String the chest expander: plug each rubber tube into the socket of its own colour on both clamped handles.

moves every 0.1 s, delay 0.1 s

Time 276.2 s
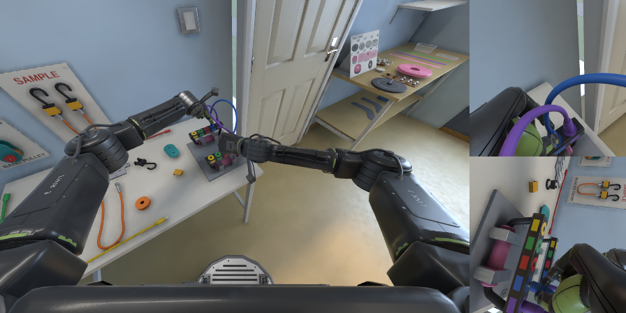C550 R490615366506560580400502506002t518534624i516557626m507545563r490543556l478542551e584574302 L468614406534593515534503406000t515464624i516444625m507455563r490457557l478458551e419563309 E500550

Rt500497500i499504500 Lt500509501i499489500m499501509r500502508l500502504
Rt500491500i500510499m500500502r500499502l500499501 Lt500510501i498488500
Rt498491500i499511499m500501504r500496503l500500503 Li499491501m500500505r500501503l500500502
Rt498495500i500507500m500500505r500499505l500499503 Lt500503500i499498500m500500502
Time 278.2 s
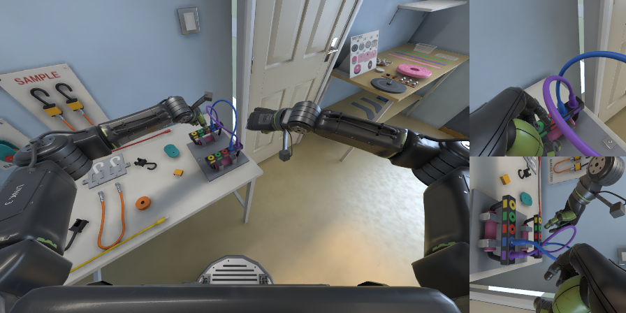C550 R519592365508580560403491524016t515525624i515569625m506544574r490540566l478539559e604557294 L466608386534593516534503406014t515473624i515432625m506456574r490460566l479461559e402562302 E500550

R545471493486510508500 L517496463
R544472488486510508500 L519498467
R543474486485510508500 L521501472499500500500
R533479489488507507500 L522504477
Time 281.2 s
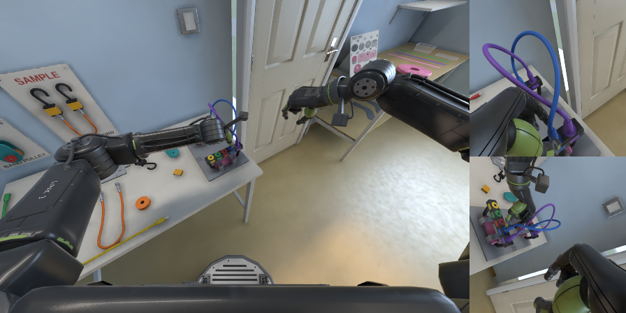C550 R544577360503594534413486546016t515525624i515569625m506544574r490540566l478539559e617547280 L492613368534593515534503406010t515470625i515435625m507456574r490460566l479461560e413566307 E500550

Lt500494500i500505500
Lt500495500i501507500
Lt500498499i500505499
Lt502484494i503518494m500500499r500500498l500500499
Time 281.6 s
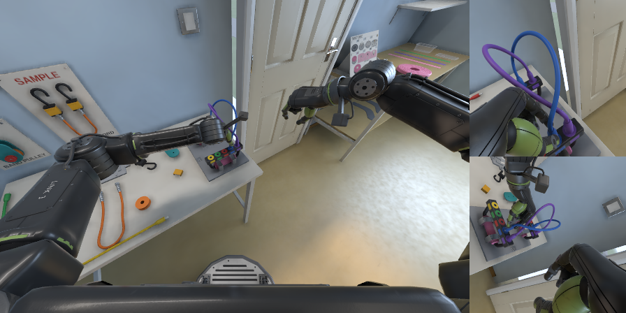C550 R544577360503594534413486546016t515525624i515569625m506544574r490540566l478539559e617547280 L492613368534593515534503406002t515465625i515439627m507456574r490460566l479461560e413566307 E500550

L500499499t504470487i506530486m500500497r500500497l501500497
Lt505463482i508536481
Li507535481m500500497r500500497l501500497
L499499499m500500497r500500497
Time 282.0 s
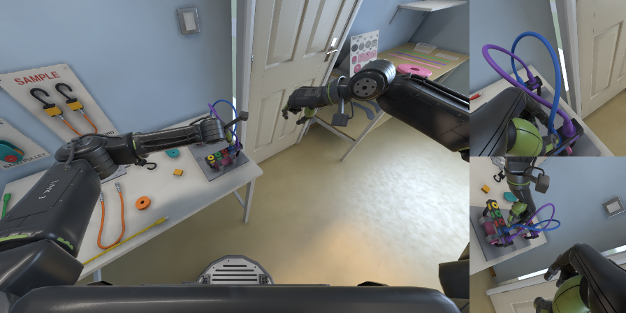C550 R544577360503594534413486546016t515525624i515569625m506544574r490540566l478539559e617547280 L492613368534593515534503406000t515464624i516442626m507456571r490460563l479461557e413566307 E500550

Lm500500497l500500498
Lm500500497r500500497l500500498
Lt504469486i506530485m500500497l500499498
Lt503477491i504523490m500500497r500499497l500499498
Lt502482494i503518494m500500497r500499497l500499498
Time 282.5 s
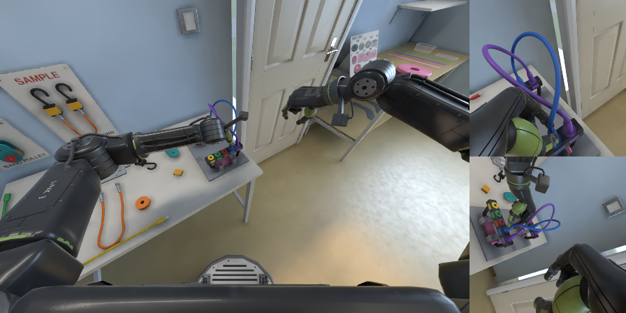C550 R544577360503594534413486546016t515525624i515569625m506544574r490540566l478539559e617547280 L492613368534593515534503406000t515464624i516442626m507456567r490460559l479460554e413566307 E500550

Lm500500497l500499498
L499501499i503519493r500499499
L498504499t502480493i503520492m500499498l500499499
L497506498t502477492i504522491r499498499
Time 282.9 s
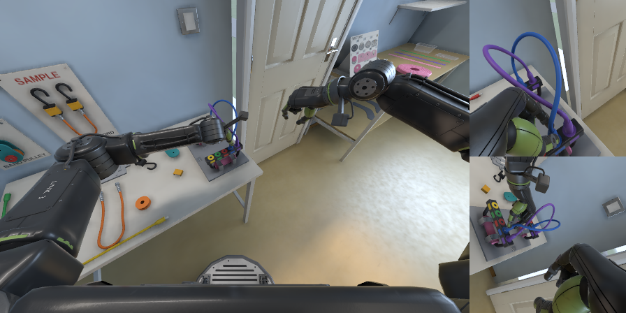C550 R544577360503594534413486546016t515525624i515569625m506544574r490540566l478539559e617547280 L492613368534593515534503406001t515464625i516441626m507456563r490459557l478459551e413566307 E500550

L497508497t503474490i505525489
Lt503470487i506528486
L498508498t503467485i506532484
Lt504464482i507534481
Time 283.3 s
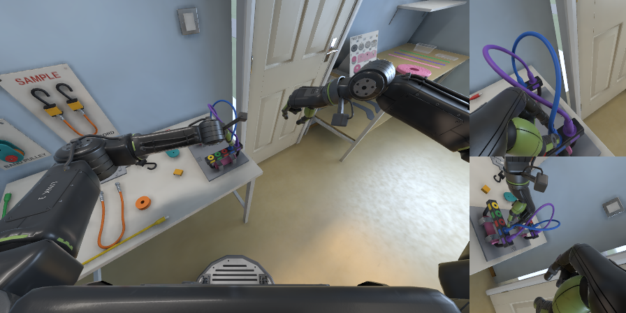C550 R544577360503594534413486546016t515525624i515569625m506544574r490540566l478539559e617547281 L492613368535592516534504406001t516464625i516442626m507455562r490457556l478458551e412567307 E500550

Lt504463481i507535480
hold
L498509498
L497511498
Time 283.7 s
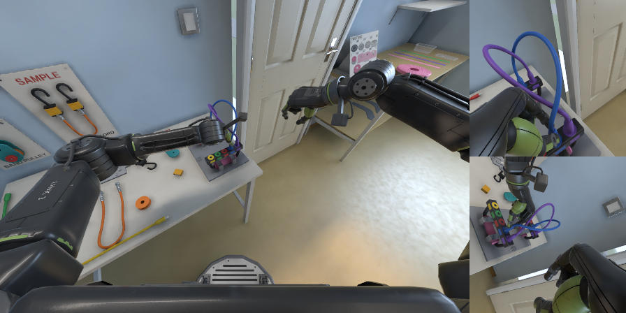C550 R544577360503594534413486546016t515525624i515569625m506544574r490540566l478539559e617547281 L492613368535592516534504406000t516464625i516442626m507455562r490457556l478458551e412567307 E500550

L497514497
L497516497498500501500
L496518497
L496520496
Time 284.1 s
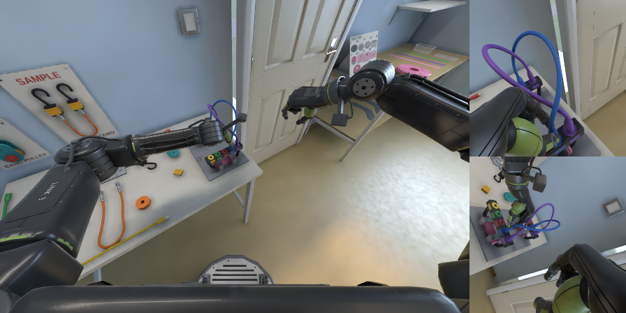C550 R544577361503594534413486546016t515525624i515569625m506544574r490540566l478539559e617547281 L492614369535592516533504406000t517463625i517441626m507455562r490457556l478458551e412568307 E500550

L496521496
hold
R499499500
hold
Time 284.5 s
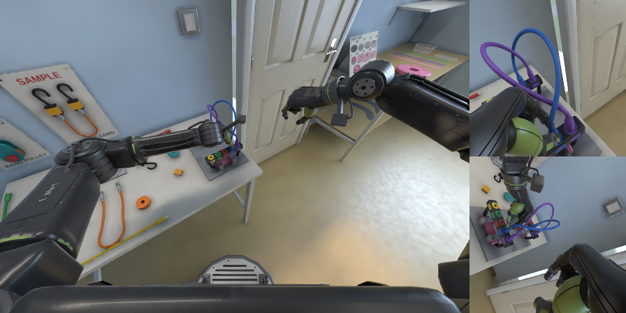C550 R544577361503594534413486546016t515525624i515569625m506544574r490540566l478539559e617547281 L491615368536592517533504406000t517463625i517441626m507455562r490457556l478458551e412568307 E500550

hold
L498511497
L498506498
L499500499e502495502
L499496499
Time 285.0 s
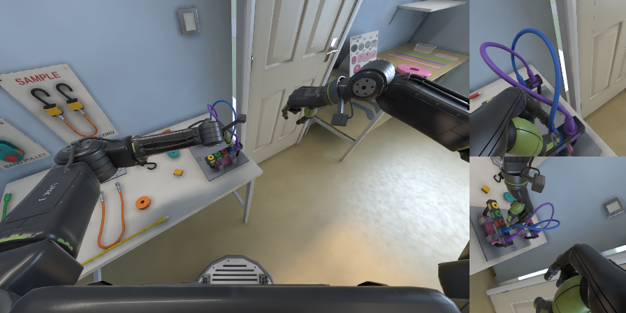C550 R544577361503594534413486546016t515525624i515569625m506544574r490540566l478539559e617547281 L491615368535593515534503406000t517463625i516441626m507455562r490457556l478458551e412567307 E500550

L499495498
hold
hold
R505494496496502502500t500496500i500503500 Lt504465482i507535481
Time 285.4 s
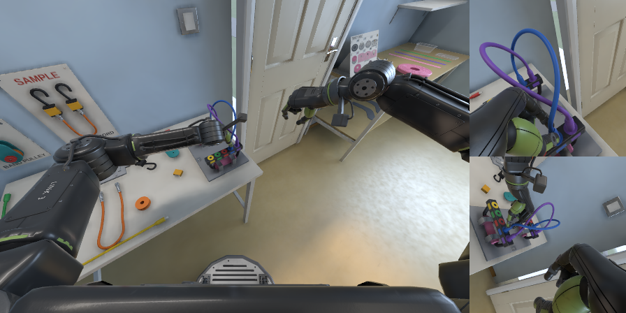C550 R544577360503594534413486546016t515525624i515569625m506544574r490540566l478539559e617547280 L491615367534593515534502406000t516463625i516441626m507455562r490457556l478458551e412567306 E500550

R513490494492505505500 Lt502476489i504525488m500500502r500501502l500501501
R516488494491507506500i500503500 Lt500498497i501504497m500501507r500502506l501501503
R516489494490507506500 Lt499513499i499488499m499500507l501503506
R516490494490507506500 L498496499t499516500i499486499m499501508l501502507
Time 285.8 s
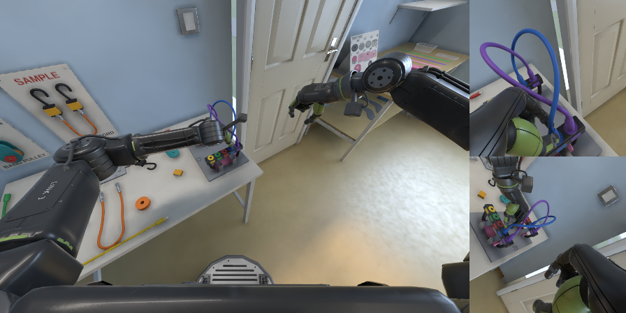C550 R551573358497598521418486556022t515522624i515572625m506544574r490540566l478539559e619546277 L491614367534593515534503406003t516465623i516439625m507456568r490459561l479460554e412567306 E500550

R516490495490507505500 L497498498t499516501i498486500r500500502
R516490495490507505500 L490497496t500507501i499494501m500501504r500500502
R516490495490507506500 L481493493t500501500i500499500m500500502r500500502
R516489494490507506500 L475488491t500499500i500502500r500500502l500500501
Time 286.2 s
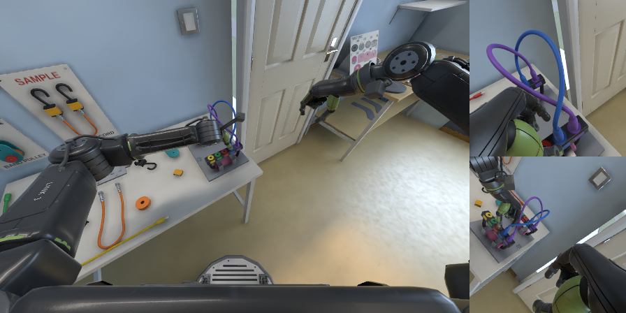C550 R557570356492599509425488565022t515521624i515572625m506544574r490540566l478539559e619545276 L489613366534593515534502406024t515480624i515426625m506457573r490459563l479461559e410566306 E500550

R516489494490507505500 L473482490i500502500r500500502
R516490494490507505500 L472473490r500500502e475484489
R516490494490507505500 L472466489e474479488
R516490495490507506500 L472462489e475477487
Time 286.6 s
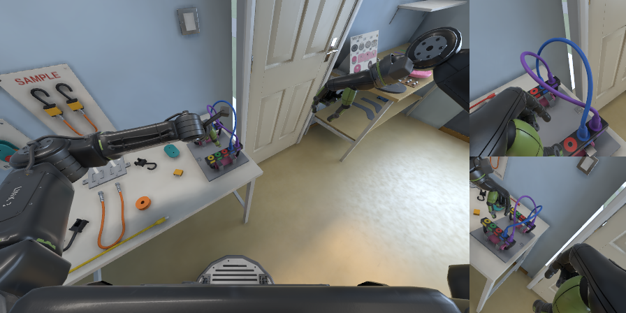C550 R565565353482598493434493575022t515521624i515572625m506544574r490540566l478539559e621544274 L476602362534593515534503406022t515479624i515427625m506457574r490460566l478461560e397560300 E500550

R516490495491507506500 L472460489
R516490494491507506500 L472459490
R515491494491506505500 L475463490
R509494496494503503500 L484477493
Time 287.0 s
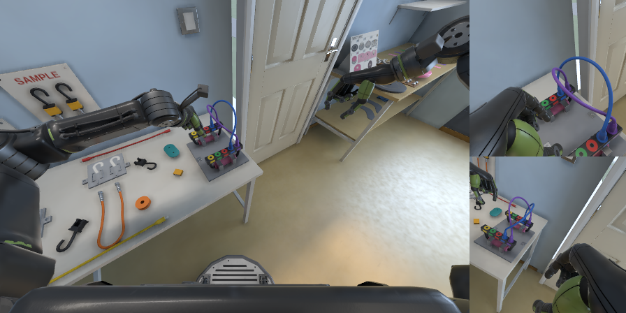C550 R572561351472594482442499581022t515521624i515572625m506544574r490540566l478539559e621543273 L465585358534593515534502406022t515479624i515427625m506457574r490460566l478461560e387551293 E500550

R502497498498501501500e499496502 L494492497
Re500496500
hold
L499499499501500500500
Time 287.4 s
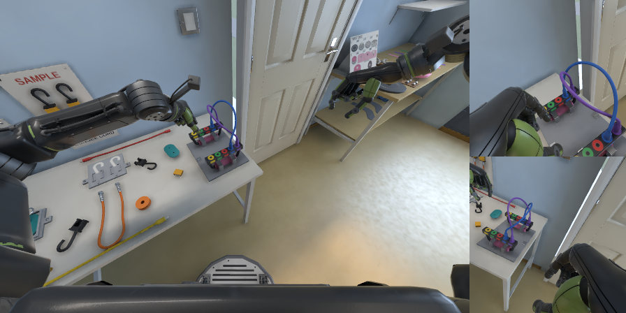C550 R573561351471594481443500582022t515521624i515572625m506544574r490540566l478539559e621543273 L463584357534593514534502406022t515479624i515427625m506457574r490460566l478461560e387551292 E500550

hold
hold
hold
hold
B501501502
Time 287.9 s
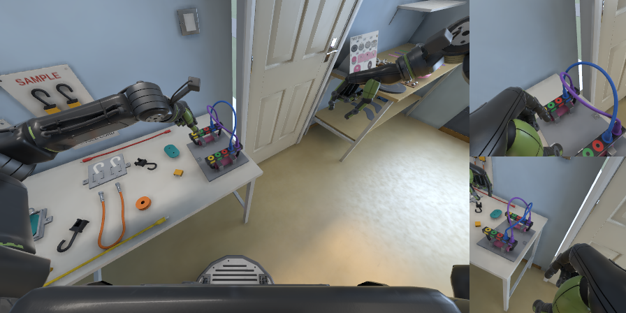C550 R573562351471594481443500582022t515521624i515572625m506544574r490540566l478539559e622543272 L463584357534593515534503406022t515479624i515427625m506457574r490460566l478461560e386551292 E500550

B504502509
B507505518
R498499501 B511507528
B515510537
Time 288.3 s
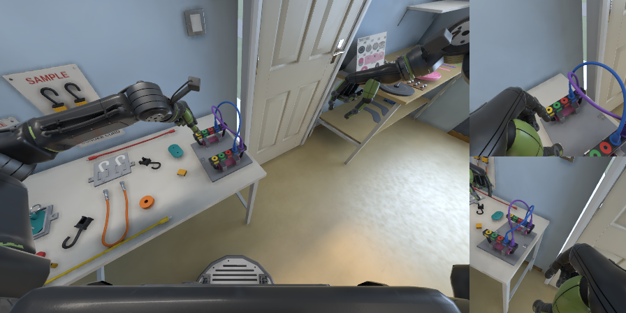C550 R573562351471594481443499582022t515521624i515572625m506544574r490540566l478539559e621543273 L463584358534593515534503406022t515479624i515427625m506457574r490460566l478461560e386551293 E500550

B519513546
B522515554
B525517562
B527519568
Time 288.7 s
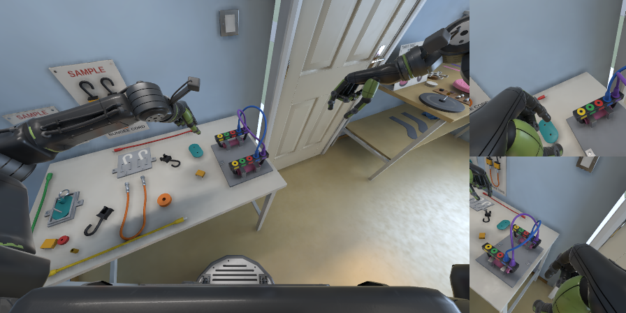C550 R572562351471594481443500582022t515521624i515572625m506544574r490540566l478539559e623543269 L463584358534593515534503406022t515479624i515427625m506457574r490460566l478461560e388551294 E500550

B528521573
B529522577
B531523581
B532523581
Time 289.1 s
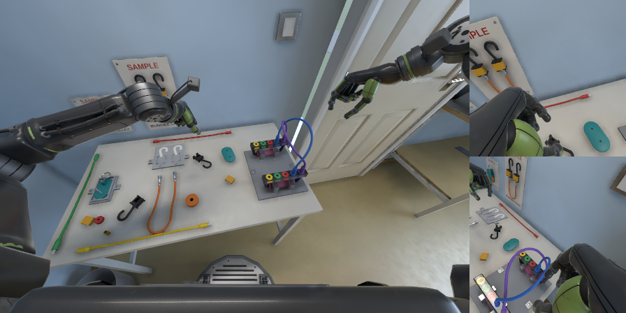C550 R573562351471594481443500582022t515521624i515572625m506544574r490540566l478539559e621543273 L463584357534593515534503406022t515479624i515427625m506457574r490460566l478461560e386551292 E500550

B532523581
B531523581
B531523580
B530522577
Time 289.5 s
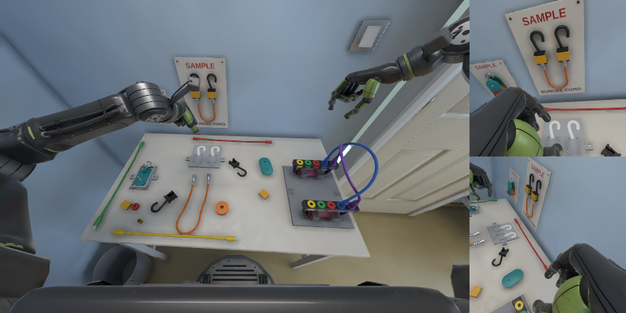C550 R573562350471594480443500582022t515521624i515572625m506544574r490540566l478539559e621543272 L463584357534593515534503406022t515479624i515427625m506457574r490460566l478461560e386551292 E500550

B528520573
B526518567
B524517560
B521515553
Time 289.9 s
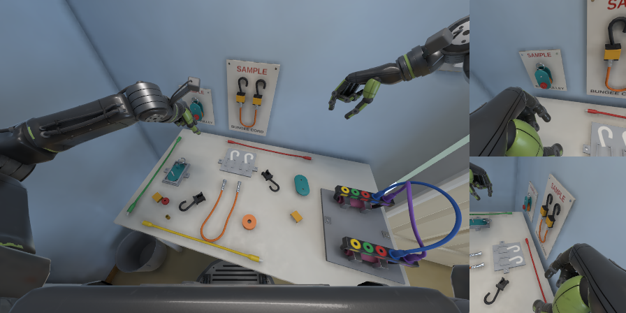C550 R573562350472594480443500582022t515521624i515572625m506544574r490540566l478539559e624543268 L463584357534593515534503406022t515479624i515427625m506457574r490460566l478461560e389551293 E500550

B518512545
B515510537
B511507528
B507505518
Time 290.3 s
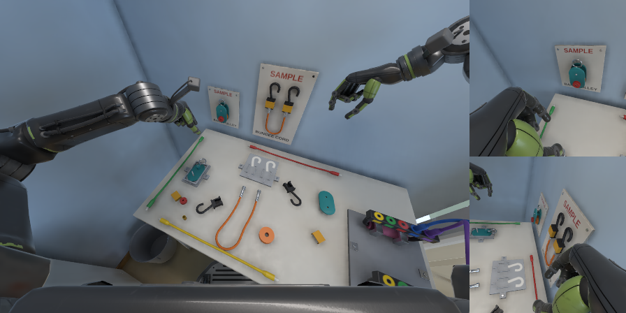C550 R573562350472594480443500582022t515521624i515572625m506544574r490540566l478539559e623543270 L463584357534593515534503406022t515479624i515427625m506457574r490460566l478461560e388551292 E500550

B503502508
hold
hold
hold
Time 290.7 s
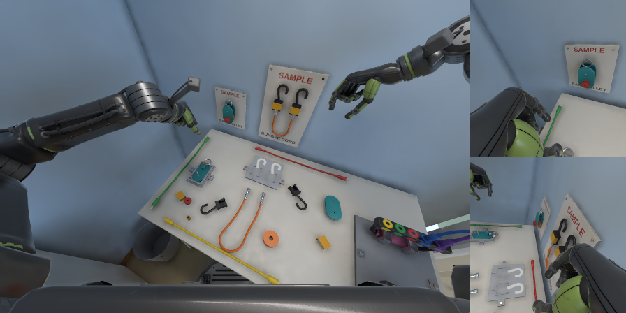C550 R573561350472594481443500582022t515521624i515572625m506544574r490540566l478539559e622543272 L463584357534593515534503406022t515479624i515427625m506457574r490460566l478461560e386551292 E500550

hold
hold
hold
hold
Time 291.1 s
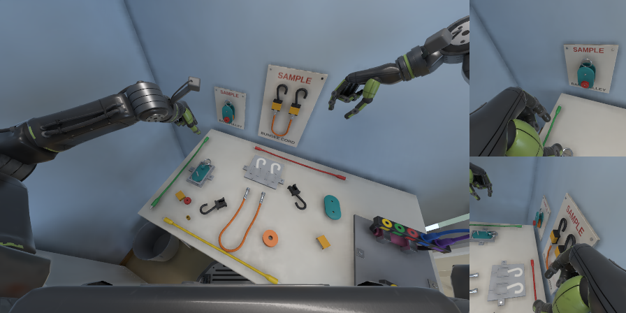C550 R573562351471594480443500582022t515521624i515572625m506544574r490540566l478539559e622543272 L463584357534593515534503406022t515479624i515427625m506457574r490460566l478461560e386551292 E500550

hold
hold
R490510505501507502500 L479490493500504498500
R480521511502514504500 L458482487500507496500
R474526512502517505500 L447478483501509495500
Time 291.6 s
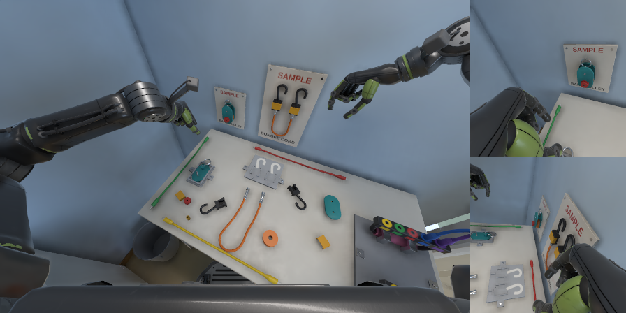C550 R570565353468593483449498586022t515521624i515572625m506544574r490540566l478539559e622544271 L457582356536592514530502405022t515479624i515427625m506457574r490460566l478461560e378550284 E500550

R474525512502517506500 L448478482501509495500
R476526513502517506500 L450478484500509495500
R477527514502517505500 L451478485500509495500
R477527514502517505500 L451479485500509495500
